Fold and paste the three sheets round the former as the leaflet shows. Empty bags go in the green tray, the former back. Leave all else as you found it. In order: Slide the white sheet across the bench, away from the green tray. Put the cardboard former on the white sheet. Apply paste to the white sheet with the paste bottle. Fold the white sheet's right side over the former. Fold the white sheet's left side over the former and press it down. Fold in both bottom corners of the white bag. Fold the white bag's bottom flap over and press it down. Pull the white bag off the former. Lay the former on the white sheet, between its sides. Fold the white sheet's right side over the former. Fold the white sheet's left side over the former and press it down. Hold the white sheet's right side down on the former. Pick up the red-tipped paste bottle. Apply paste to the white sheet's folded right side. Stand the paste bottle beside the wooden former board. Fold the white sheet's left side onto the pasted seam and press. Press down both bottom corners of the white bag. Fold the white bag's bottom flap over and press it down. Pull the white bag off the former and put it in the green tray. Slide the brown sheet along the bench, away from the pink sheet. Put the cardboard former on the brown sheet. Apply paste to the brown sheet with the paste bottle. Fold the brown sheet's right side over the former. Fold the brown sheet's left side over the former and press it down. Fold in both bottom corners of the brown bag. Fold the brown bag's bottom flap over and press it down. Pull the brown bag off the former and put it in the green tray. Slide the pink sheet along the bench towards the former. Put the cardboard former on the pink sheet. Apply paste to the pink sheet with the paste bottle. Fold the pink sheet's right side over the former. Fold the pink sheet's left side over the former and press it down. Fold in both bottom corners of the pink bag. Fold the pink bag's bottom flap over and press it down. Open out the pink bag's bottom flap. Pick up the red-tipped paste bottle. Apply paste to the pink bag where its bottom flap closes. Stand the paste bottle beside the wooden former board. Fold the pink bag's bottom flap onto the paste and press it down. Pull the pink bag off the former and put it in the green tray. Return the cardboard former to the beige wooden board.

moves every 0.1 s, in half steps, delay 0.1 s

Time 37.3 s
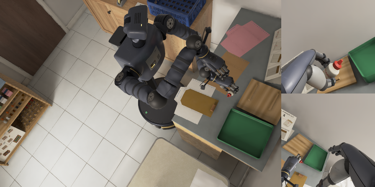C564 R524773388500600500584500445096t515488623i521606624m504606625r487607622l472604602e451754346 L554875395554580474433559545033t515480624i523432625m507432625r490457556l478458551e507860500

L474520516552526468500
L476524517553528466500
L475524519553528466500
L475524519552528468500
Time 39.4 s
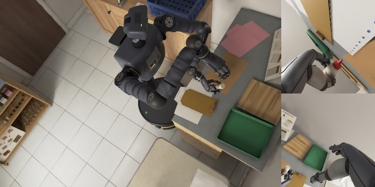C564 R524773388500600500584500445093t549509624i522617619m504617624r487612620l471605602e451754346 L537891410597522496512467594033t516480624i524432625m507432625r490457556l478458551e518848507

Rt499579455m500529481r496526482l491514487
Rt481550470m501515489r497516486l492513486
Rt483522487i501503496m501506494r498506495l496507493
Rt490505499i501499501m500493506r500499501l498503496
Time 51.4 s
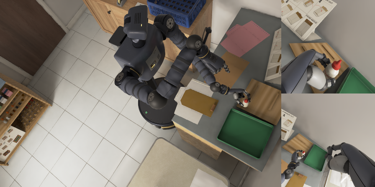C564 R524773388500600500584500445000t533578595i528607624m506540564r490538558l478537554e451754346 L576897379547539421414500449032t515480624i524433625m507432625r490457556l478458551e495867473

L498520499
L498514499498500499500
L500508500
hold
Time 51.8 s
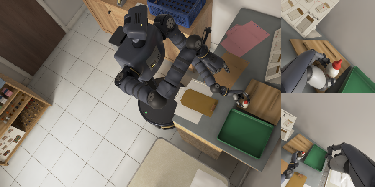C564 R524773388500600500584500445000t533578595i528607624m506540564r490538558l478537554e451754346 L576900379547537420414500449032t516480625i524432625m507432625r490457556l478458551e494867472

hold
Lt500490498i499505499m500505498
Lt500497500i500502500m500502500
Lt500501500i500499500m500499500
Lt500502500i500498500m500498500
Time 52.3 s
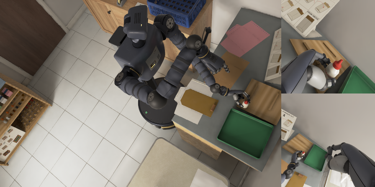C564 R524773388500600500584500445000t533578595i528607624m506540564r490538558l478537554e451754346 L576900379547537420414500449034t516481625i524432626m507432625r490457556l478458551e494867472

Lt500503500i500496500m500496500
Lt500504500i500496500m500496500
Lt500510500i500487500m500487500r500500503l501502502
Li500486500m500487500r500501504l501503503
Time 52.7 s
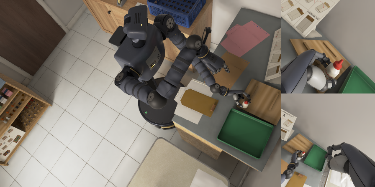C564 R524773388500600500584500445000t533578595i528607624m506540564r490538558l478537554e451754346 L576900379547537420414500449042t516484625i524427626m507427625r490457556l478458551e494867472

Lt499506500r500502507l501502506
Lr500501504l500501505
Lr500500504
Lm499499500r500500502l500500502
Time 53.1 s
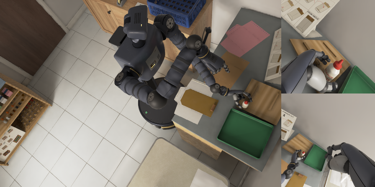C564 R524773388500600500584500445000t533578595i528607624m506540564r490538558l478537554e451754346 L576900379547537420414500449062t515492625i524415626m507415625r490459563l478461557e494867472

Lr500500502
Lr500500502l500500502
hold
Lr500501501
Lr500501501
Ll501500500
hold
L499498502
L497496505
L493486514
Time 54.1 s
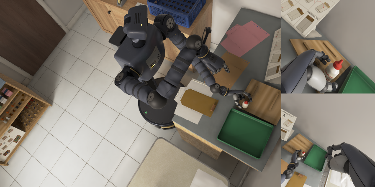C564 R524773388500600500584500445000t533578595i528607624m506540564r490538558l478537554e451754346 L576900379547537420414500449063t515492625i524415626m506415625r490460566l479461560e494867472

L486476524
L478466536e494510553
L472458542501502498500
L465462543506506496500
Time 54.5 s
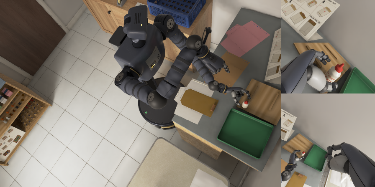C564 R524773388500600500584500445000t533578595i528607624m506540564r490538558l478537554e451754346 L572894386547538420414500449063t515492625i524415626m506415625r490460566l479461560e492869483

L457472541512512495500
L444486537520522492500
L433496531529528488500e505490579
L428502529532532485500e512482578
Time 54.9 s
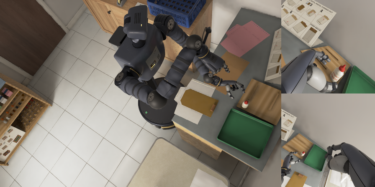C564 R524773388500600500584500445000t533578595i528607624m506540564r490538558l478537554e451754346 L563889393541544420410508458063t515492625i524414626m506415625r490460566l479461560e491870495

L425504529532534485500e514478574
L426504528532534485500e515474568
L426506528534534486500e517472560
L426504528534534486500e521468553
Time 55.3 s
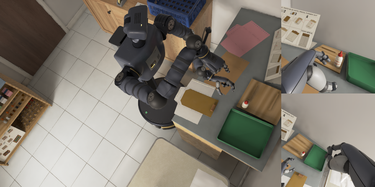C564 R524773388500600500584500445000t533578595i528607624m506540564r490538558l478537554e451754346 L546890400528560425405526485063t515492625i524414626m506415625r490460566l479461560e493865511

L424506527534534486500e521468547
L425506525534534486500e521468539
L425506525532534485500e521470533
L424504527532534485500
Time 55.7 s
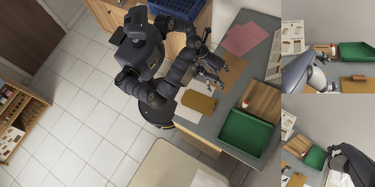C564 R524773388500600500584500445000t533578595i528607624m506540564r490538558l478537554e451754346 L529892406517576437408536518063t515492625i524414626m506415625r490460566l479461560e497858522

L424504527534534486500
L425504525534534486500
L423506524534532486500
L423506524534532486500e514490498
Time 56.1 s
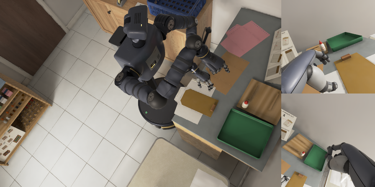C564 R524773388500600500584500445000t533578595i528607624m506540564r490538558l478537554e451754346 L512893413513588454422537550063t515492625i524414626m506415625r490460566l479461560e501853527

L426506523534532486500e514494494
L436506521529528488500e509500491
L447504516522524491500
L471502508513514496500
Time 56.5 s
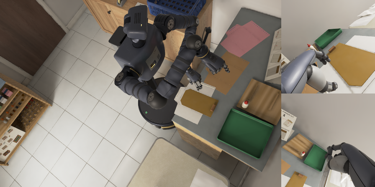C564 R524773388500600500584500445000t533578595i528607624m506540564r490538558l478537554e451754346 L495895419514596474440529574063t515492625i524414626m506415625r490460566l479461560e503852526

hold
hold
L500500500
hold
R500502500
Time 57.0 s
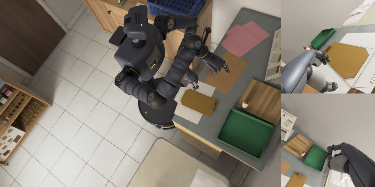C564 R524773388500600500584500445000t533578595i528607624m506540564r490538558l478537554e451754346 L492895420515597479445526579063t515492625i524414626m506415625r490460566l479461560e503853525

R503508499505502498500
R508516497510504498500
R513524497515508496500
R515534496520510496500e500522482
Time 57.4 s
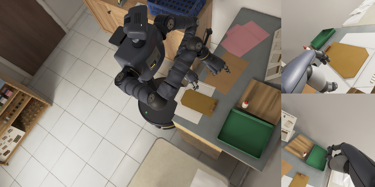C564 R525776388501600505582502443000t533578595i528607624m506540564r490538558l478537554e452755345 L492895420515597479445526579063t515492625i524414626m506415625r490460566l479461560e503853525

R517542497525512495500e497526479
R519550498531516496500e497536474
R520556496536520496500e498546472
R521564497540524496500e496552469
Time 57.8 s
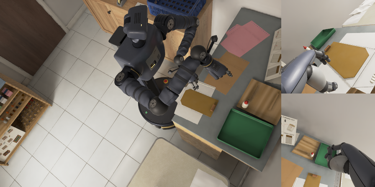C564 R530786389506596526576512436000t533578595i528607624m506540564r490538558l478537554e451762341 L492895420515597479445526579063t515492625i524414626m506415625r490460566l479461560e503853525

R519572498546526498500e492556467
R516576499550530498500e488562465
R513582500555534501500e484566465
R511586501558538505500e478574464
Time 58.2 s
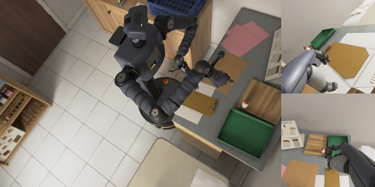C564 R534801390516581556561536429000t533578595i528607624m506540564r490538558l478537554e450774333 L492895420515597479445526579063t515492625i524414626m506415625r490460566l479461560e503853525

R504590500561544508500e476580468
R497594501565548513500e467580468
R491598500570550517500e462584472
R484598501572552521500e456586476
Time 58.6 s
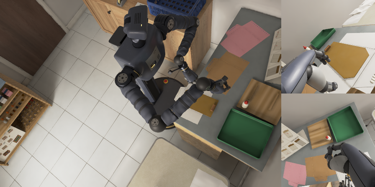C564 R535823391538545581529577443000t533578595i528607624m506540564r490538558l478537554e442796325 L492895420515597479445526579063t515492625i524414626m506415625r490460566l479461560e503852525

R475602501574556526500e448584478
R466602501576558531500e440580481
R458602499576560536500e434576485
R449602499578562541500e429570489
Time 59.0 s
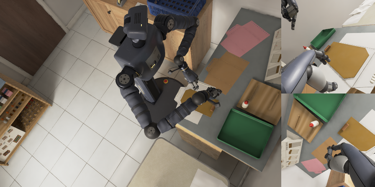C564 R531842391564514576496599485000t533578595i528607624m506540564r490538558l478537554e433810321 L492895420515597479445526579063t515492625i524414626m506415625r490460566l479461560e503853525

R439600501580562545500e424568495
R430596501580562547500e418564499
R424594500579562548500e416556503
R423588497579562548500e414548506
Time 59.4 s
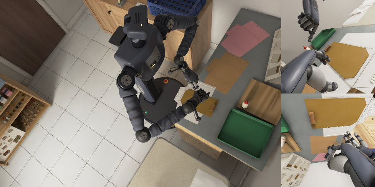C564 R518864390591505542472581551000t533578595i528607624m506540564r490538558l478537554e416825320 L492896420515597479445526579063t515492625i524414626m506415625r490460566l479461560e503853525

R424578491580564545500
R422570486578566541500
R419562479575566538500
R416554480573564532500
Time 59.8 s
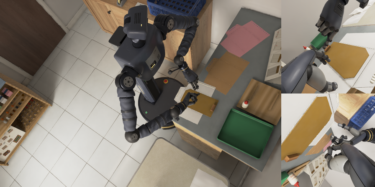C564 R498883384596528498496520598000t533578595i528607624m506540564r490538558l478537554e392834322 L492895420515597479445526579063t515492625i524414626m506415625r490460566l479461560e503853525

R413546481571560529500e414510520
R413538481570558526500e419500518
R412530483568556521500
R412524483563552518500
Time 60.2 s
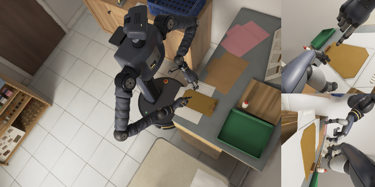C564 R481892380584551480536476590000t533578595i528607624m506540564r490538558l478537554e378835324 L492895420515597479445526579063t515492625i524414626m506415625r490460566l479461560e503853525

R414516484560550514500
R419510484557548511500
R420506485552544508500
R427500486546540507500
